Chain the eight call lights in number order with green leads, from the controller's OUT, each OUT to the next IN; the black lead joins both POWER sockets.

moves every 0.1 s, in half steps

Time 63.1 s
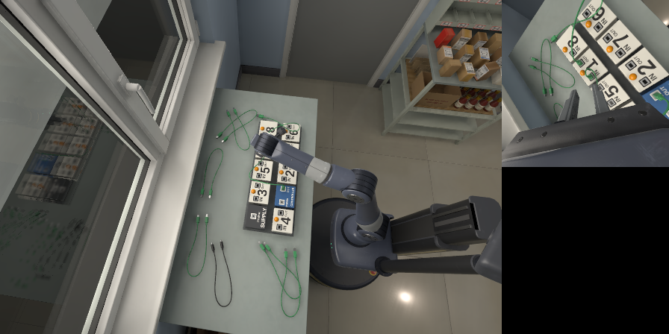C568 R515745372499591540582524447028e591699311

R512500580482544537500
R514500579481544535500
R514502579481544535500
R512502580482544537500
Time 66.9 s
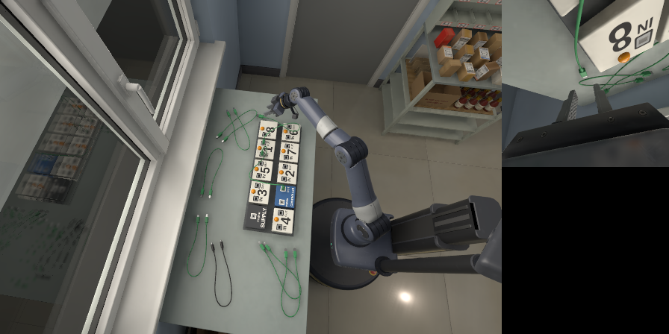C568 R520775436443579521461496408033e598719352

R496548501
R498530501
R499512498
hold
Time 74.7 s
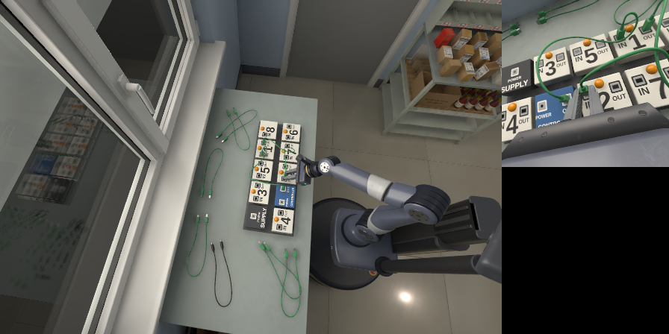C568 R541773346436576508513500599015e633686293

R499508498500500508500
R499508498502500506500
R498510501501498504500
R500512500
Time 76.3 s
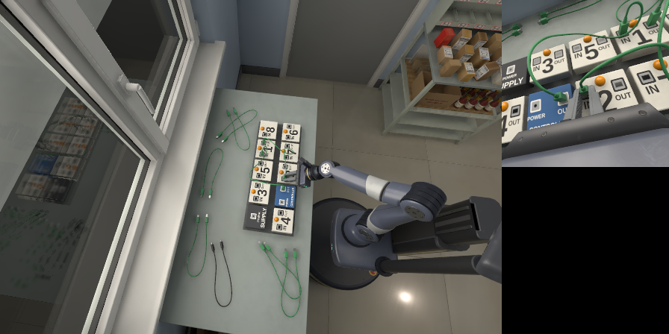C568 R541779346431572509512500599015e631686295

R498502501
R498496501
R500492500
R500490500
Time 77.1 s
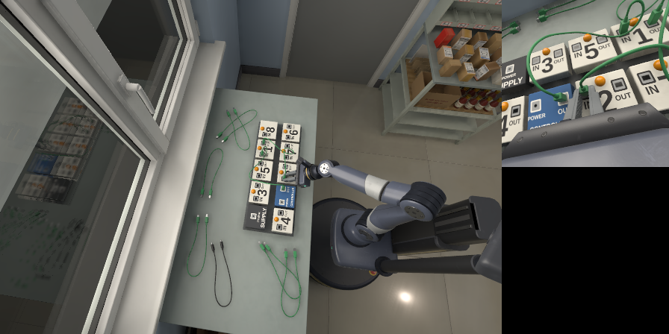C568 R540779346432573508512500599015e631686295

R500514500
R500518500
hold
hold
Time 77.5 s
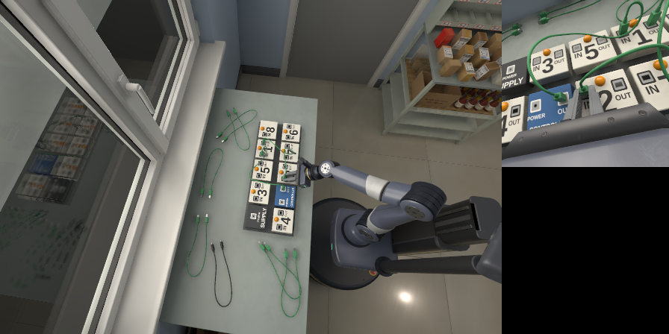C568 R540779346431572509512500599015e631686295

R498512501
R498508501499500496517
R498504501
R500498500
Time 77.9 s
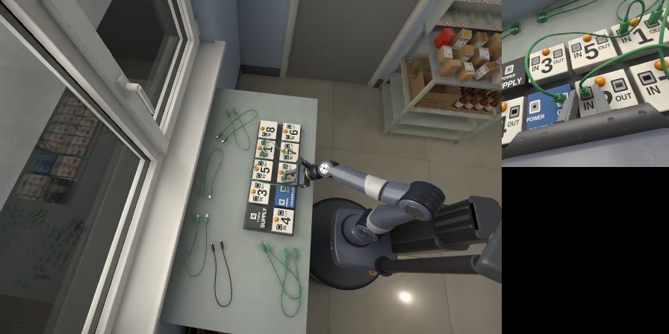C568 R540779346432573508512500599032e630687295

hold
R504498499
R510492497
R518478497
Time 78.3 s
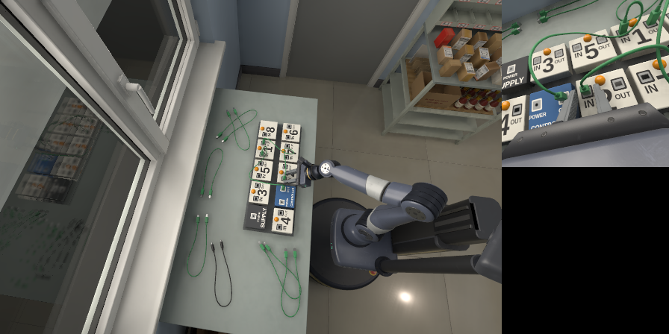C568 R541778345432573508512500599032e631686294

R532458496
R544438495
R550412493
R550398493
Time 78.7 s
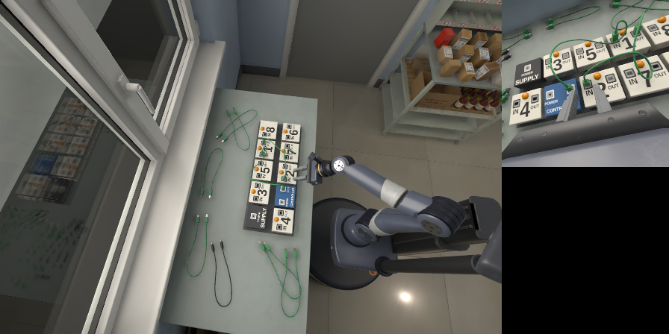C568 R551762344432573508512500599032e642687284

R544400495
R532416496
R518440499
R508464500
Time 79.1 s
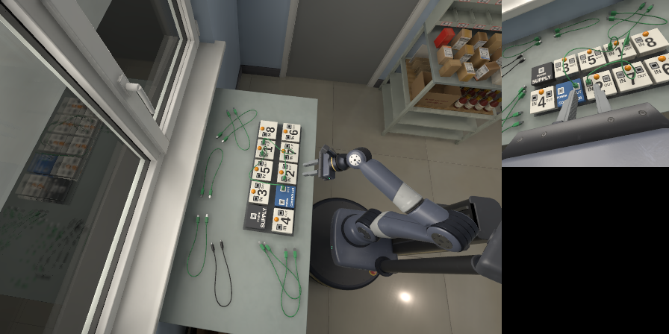C568 R557746343432573508513500599032e648689274

R504484501
hold
hold
R498500501
R498500499500500500506
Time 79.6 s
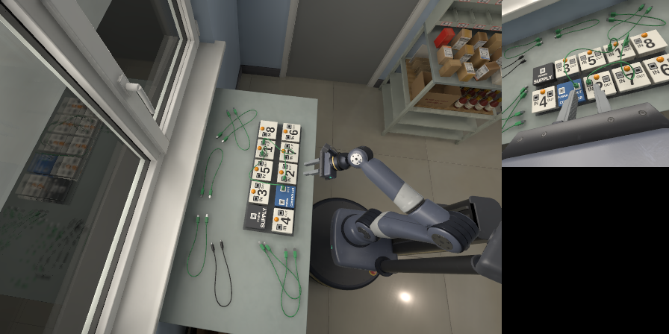C568 R557745343432573508513500599032e649690273

R491498497
R481494491
R465492481503498497500
R451492471507494496500
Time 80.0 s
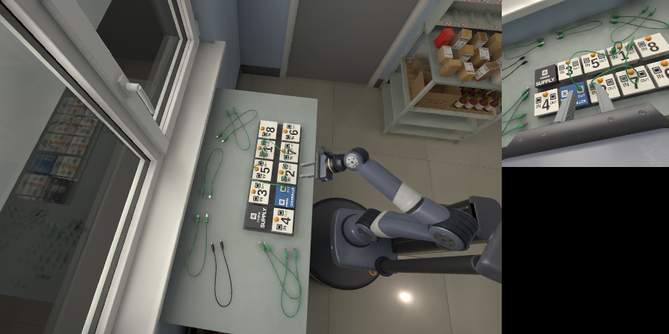C568 R552744340433574509511498599038e650689275

R435492463514486492500
R423492459521478487500
R417492454530472481500
R422494455537466476500
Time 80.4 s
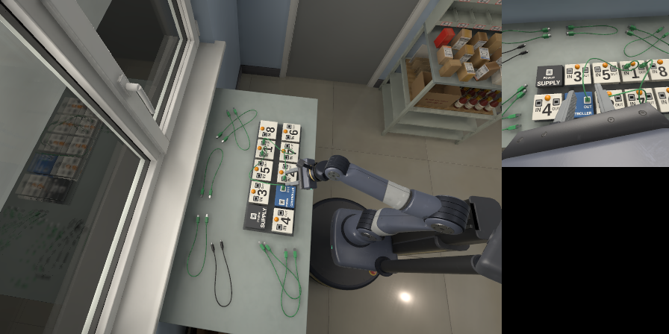C568 R535742331441580512492479598038e646688285

R427496457537464476500
R430498461537464478500
R430500461539462478500
R430500461539464476500
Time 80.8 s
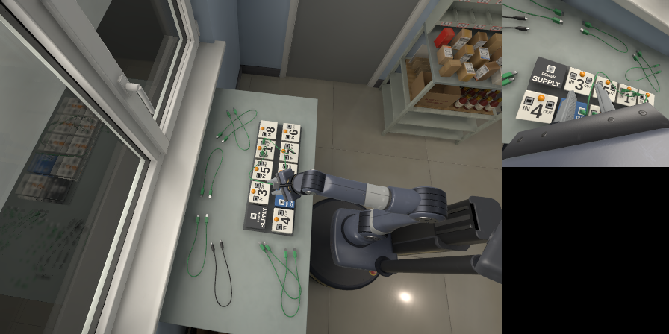C568 R520742322451584521461457581038e633686292

R430502461539464476500
R430504461537464476500
R430506461539464476500
R430508461539464478500
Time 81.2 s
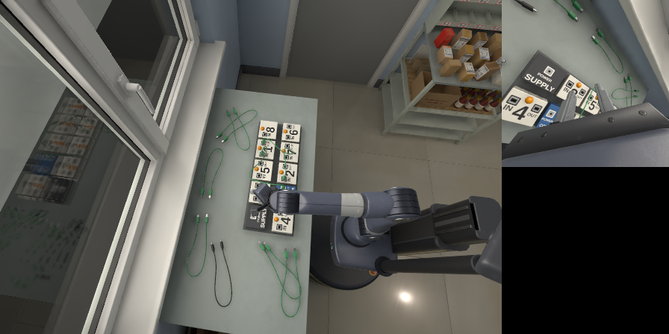C568 R504743313459585534433447552038e615688293

R430510461539464478500
R430512461539464476500
R432514460539462476500
R435518463537464478500
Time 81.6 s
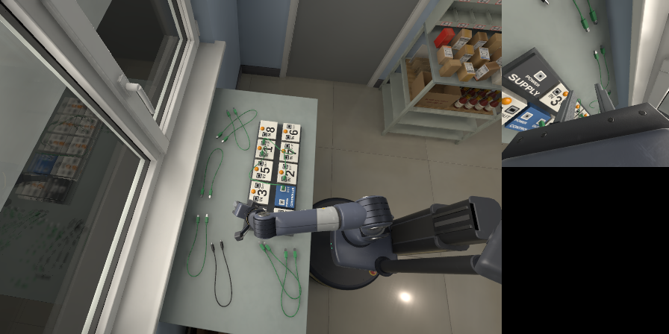C568 R489746304463580548414451515038e596695288

R435522463537464478500
R435526465539464478500
R437532465539464476500
R440538466539464476500
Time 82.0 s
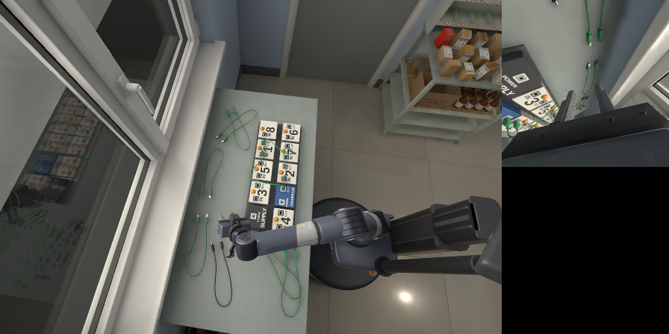C568 R474752296462571560408469479038e581704281

R440548468539462478500
R443558469539464478500
R444574475533468479500
R445590477528472483500
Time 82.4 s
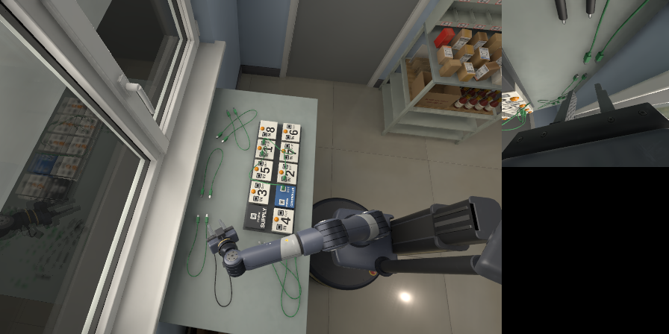C568 R461767290457560567414494450038e568717274

R455588491518482490500
R468574499509492495500
R481550508
R492530509
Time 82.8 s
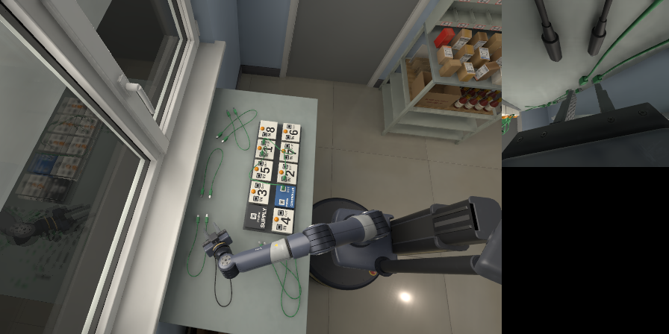C568 R455781289455557569417501445038e561727272

hold
R501502502
hold
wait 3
R503498503
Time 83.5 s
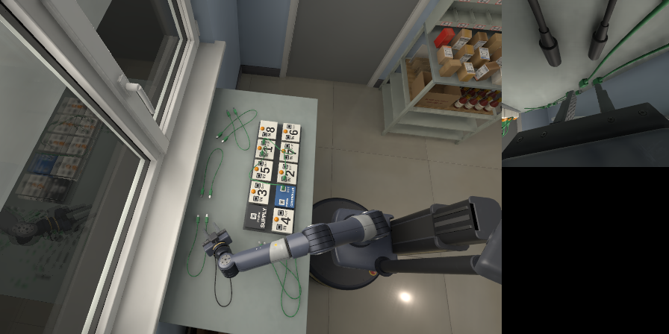C568 R455782290455557568417500445038e560728272

R505496503
hold
R502498501
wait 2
R498500509
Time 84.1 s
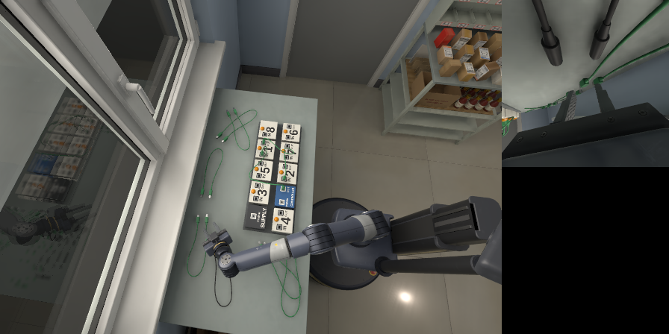C568 R455782290455557568417500445038e560727272

R495502518
R492506528
R488508531
R486514529
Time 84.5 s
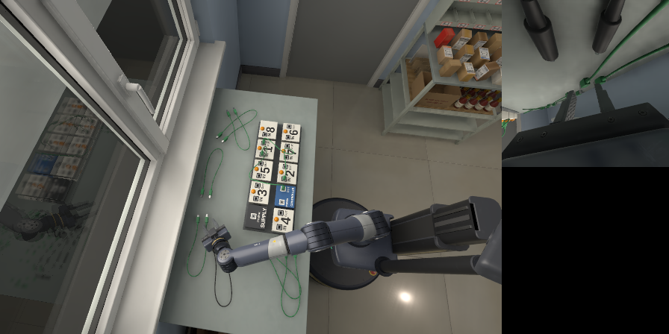C568 R453784295455557568417500445038e559729275

R487516527
R491516519
R493514512
R498510507
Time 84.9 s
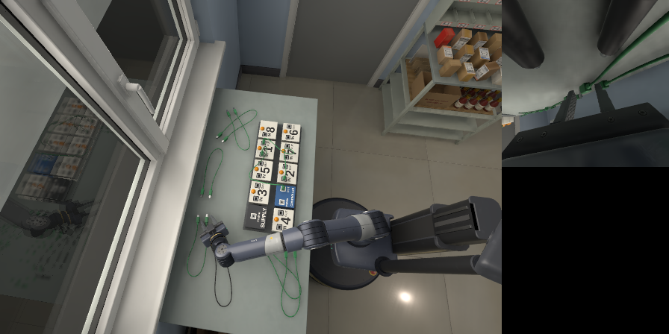C568 R450788299455558568417500445038e556732276

R501504504
R501502502
R501500502
hold
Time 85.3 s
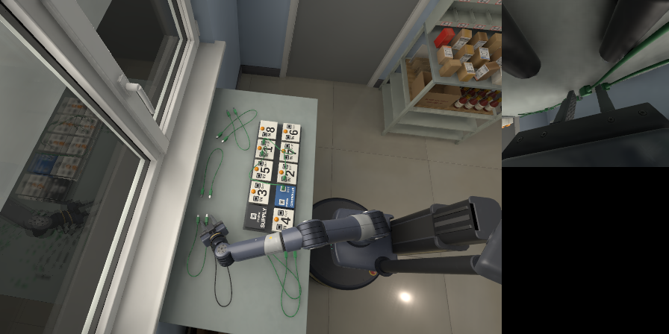C568 R450789299455557568417500445038e556732276

R502498501500500500462
hold
hold
hold
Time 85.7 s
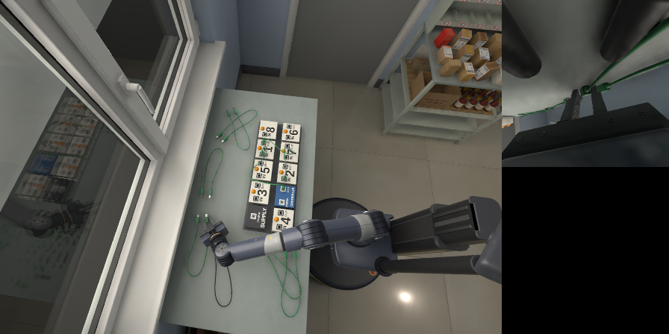C568 R450789299455557568417500445017e556732276

hold
hold
hold
hold
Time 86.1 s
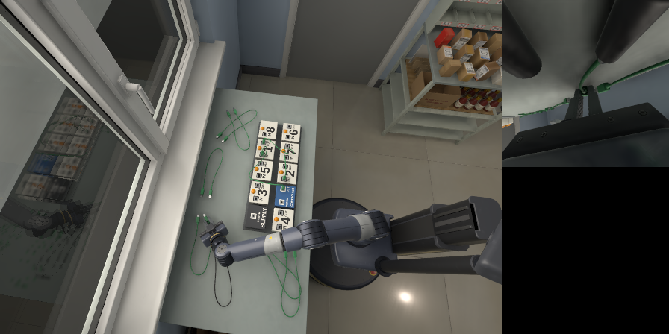C568 R450789299455557568417500445012e556732276

R502486501
R505470503
R511444507498502501500
R519426513496502499500
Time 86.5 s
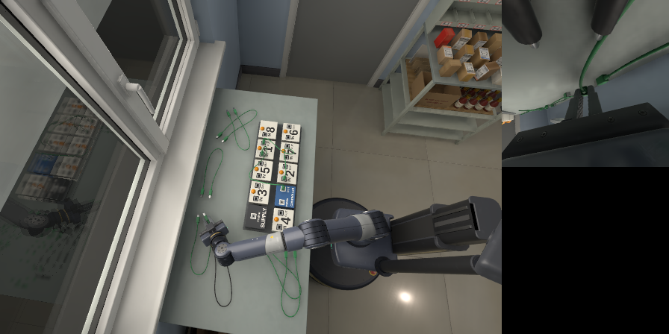C568 R451783300455558568416500445012e558730277

R535406525487504498500
R550398535477508494500
R566402547464514492500
R579416555453516491500
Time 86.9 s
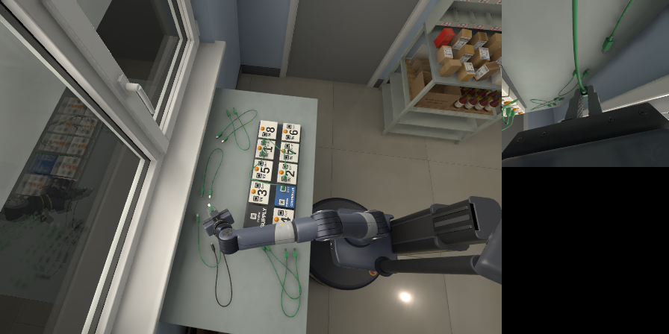C568 R461762307462570560413495451012e567716284

R590432563448518488500
R598446569446520487500
R603462571444520488500
R607472572444520488500
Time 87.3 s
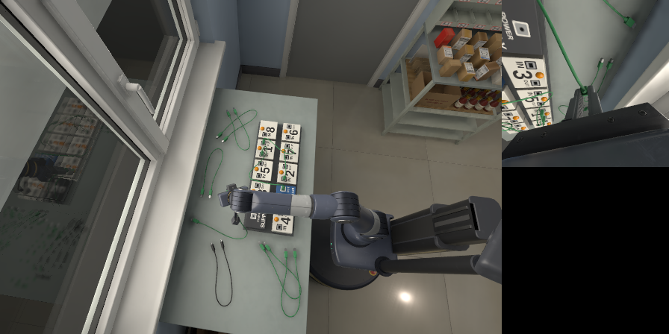C568 R481750321475591532406486468012e580704297

R605480573445518485500
R606486575445518485500
R606494575446520487500
R610498575446520487500
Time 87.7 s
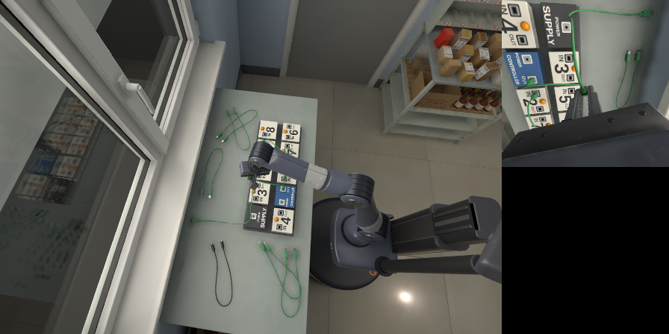C568 R504747337486599495402486488012e590699310

R610502575446518487500
R605506573448518486500
R606516575450518486500
R603528571455516489500
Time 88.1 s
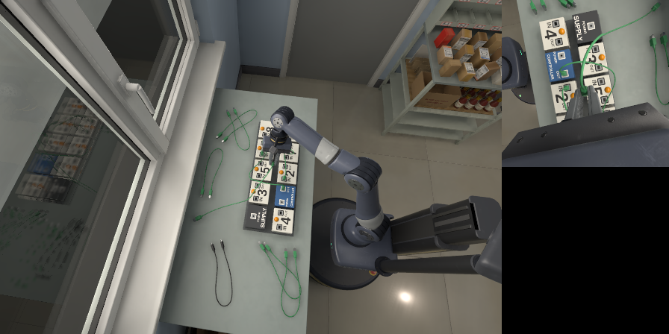C568 R527749353492591458400494506012e597700324

R584556558466512491500
R563580544479506494500
R539590526491502497500
R518582511
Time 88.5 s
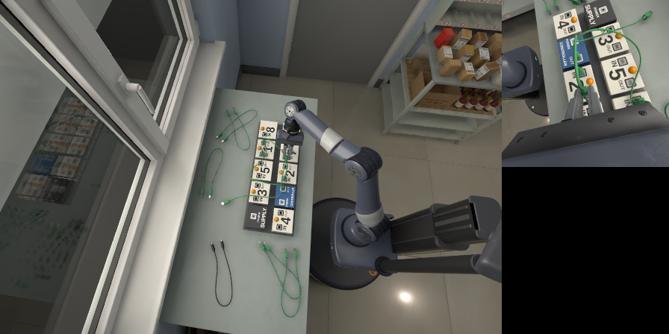C568 R541764363492581443401500513012e600703333

R507562502
R502538501
R500516500
hold
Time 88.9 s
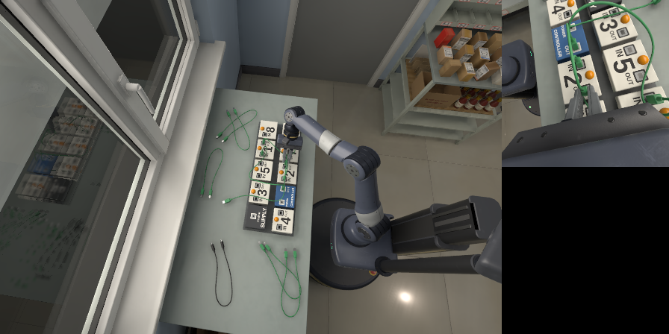C568 R542773364493582443401500513012e599705334

hold
R502498499
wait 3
R499500498
hold
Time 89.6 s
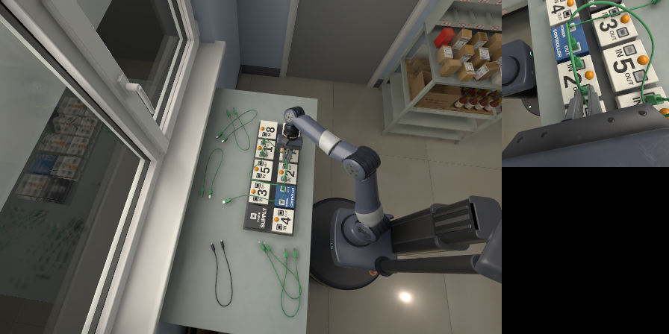C568 R542773363493582443401500513012e599705334

hold
hold
R498498494
R493496490
R490494486498500499500
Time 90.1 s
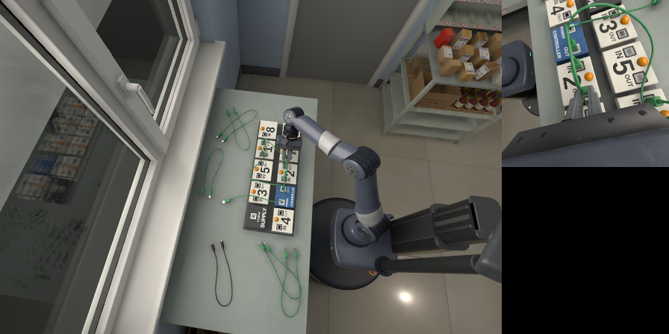C568 R541773362493582443401500513012e599704334

R490496488
R495504491
R499510496
R504510499
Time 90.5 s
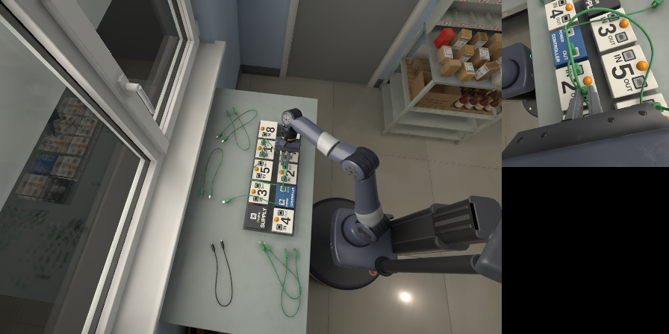C568 R540774361493581442401501513012e598705334

R509506502
R518502503
R525500505
R528498504
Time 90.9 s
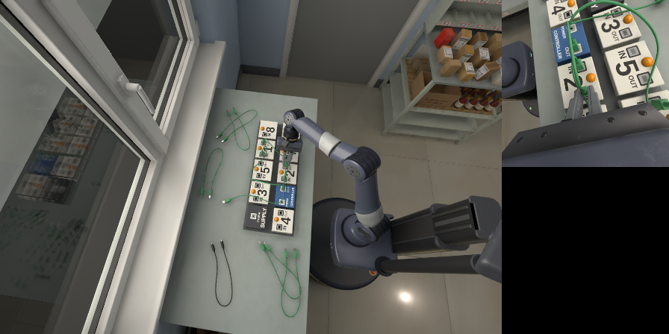C568 R543775361493581442401501513012e600704334

R528498504
R525500505
R520500504
R509498502
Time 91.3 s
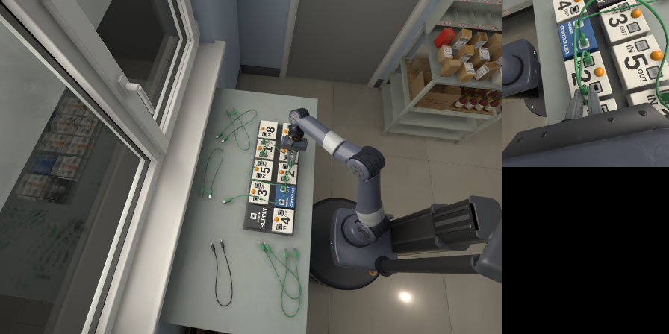C568 R548775362493581442401501513012e602703333

R495498497
R482498495
R475496493
R477496494
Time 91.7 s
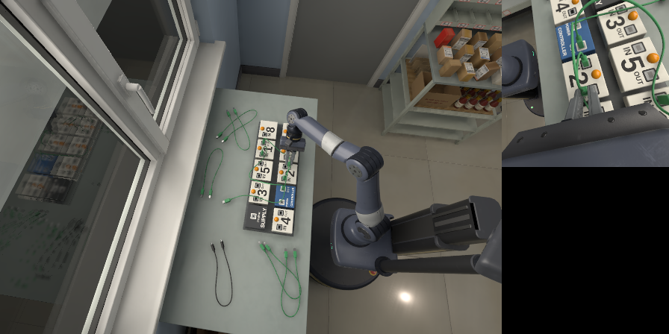C568 R545775362493581442401501513012e601703333

R484498496
R491506498
R498510499
R501512498
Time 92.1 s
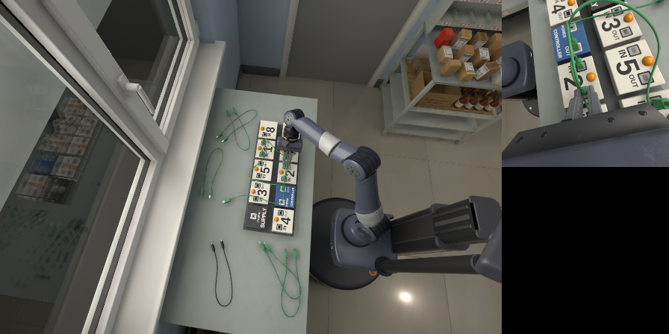C568 R542776361493581442401501513012e599704334

R502514499
R501518498
R501520498
R501520498
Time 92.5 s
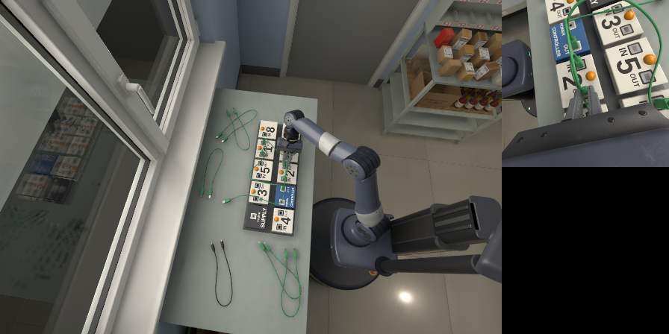C568 R542777362493581442401500513012e599705334

R501524498
R501528498
R501528498
R501522498
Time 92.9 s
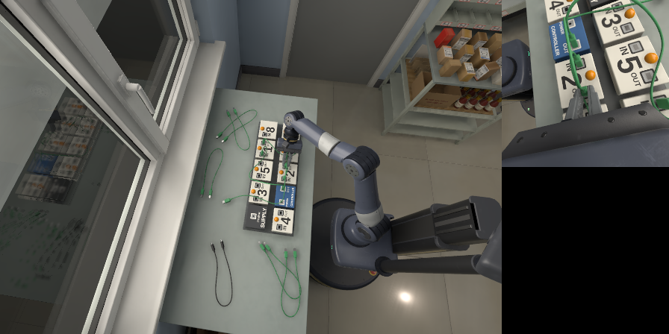C568 R542779362492581441401500513012e599705335

R501520498
R501516498
R501508498
R501502498
R501494498
R501490498
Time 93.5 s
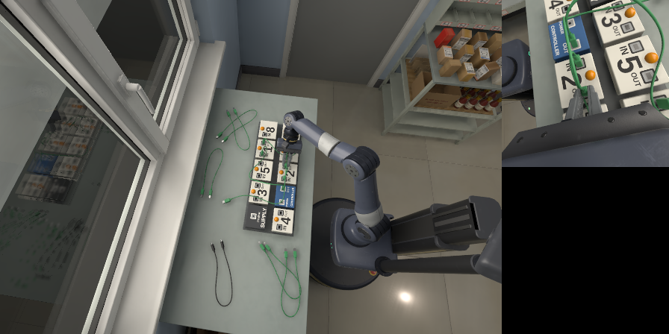C568 R542779362493581442401501513012e599705334

hold
R501488498
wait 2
R502498499
R501508498
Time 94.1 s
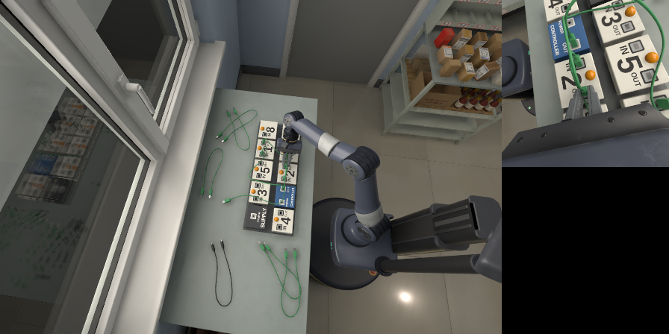C568 R542779361493582443401501513012e599705334

R501514498
R501518498
hold
hold
R501512498
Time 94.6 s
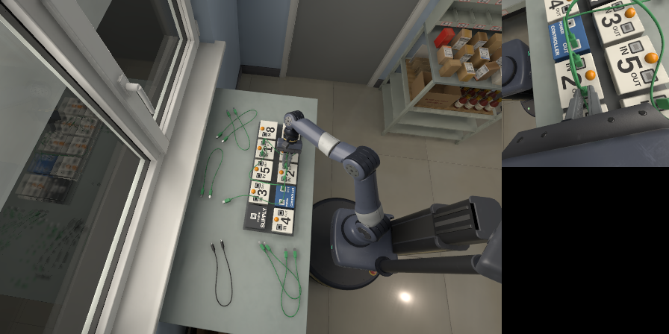C568 R542779362493581442401500513012e599705335

R501506498501500498520
R501502498
R501500498500500500500
hold
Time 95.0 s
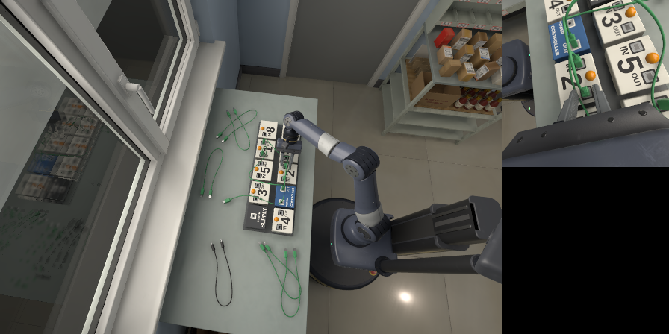C568 R542779361493581442401501513032e599705334

R502496501
R502488506502502501500
R502476514506504505500
R506456525511506509500
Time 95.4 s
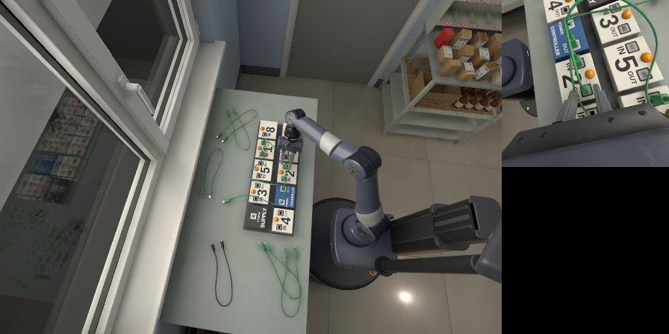C568 R543775364490582444401498515032e600704334

R507434538517506514500
R507412544522508516500
R507400544526508517500
R507402536524506518500
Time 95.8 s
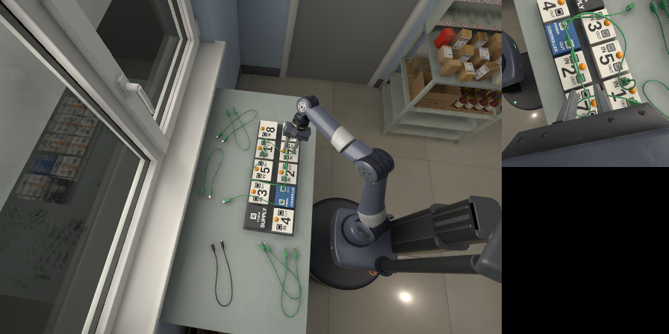C568 R544756373477589460403483519032e607699329

R504418526519504515500
R503444516514502511500
R503466510510502505500
R502482506
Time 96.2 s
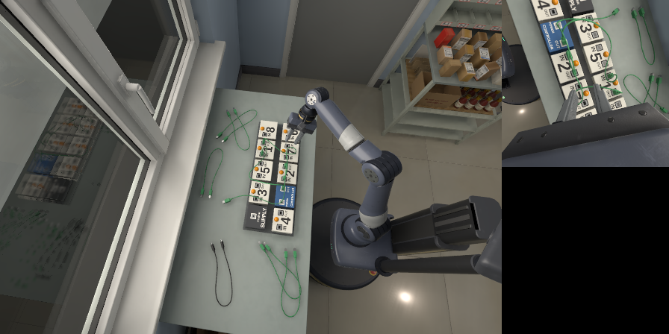C568 R544745376470590469405475518032e611696326

hold
hold
hold
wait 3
R499502498
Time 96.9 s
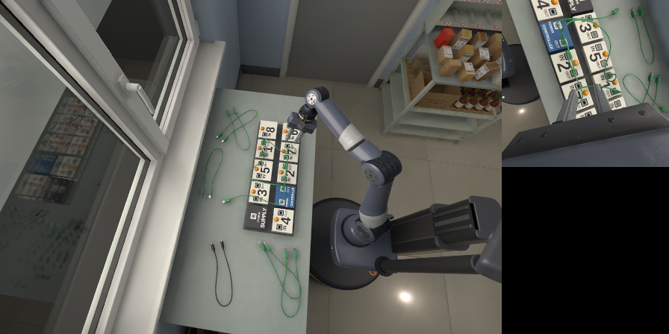C568 R544745376470590469405475518032e611696326

hold
hold
hold
R496488495
R488476489498504501500
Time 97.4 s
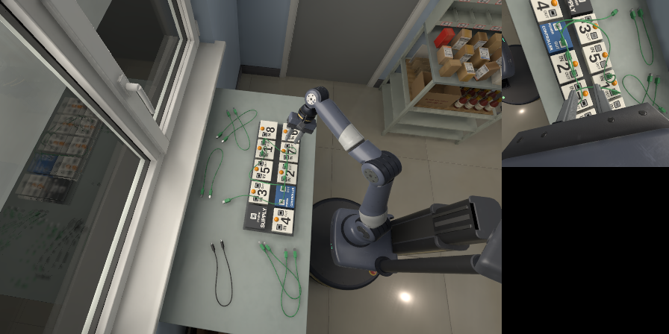C568 R543743376470590469405475519032e610696326

R477462480496514499500
R468452470493524496500
R462450463487536491500
R459454462482546489500
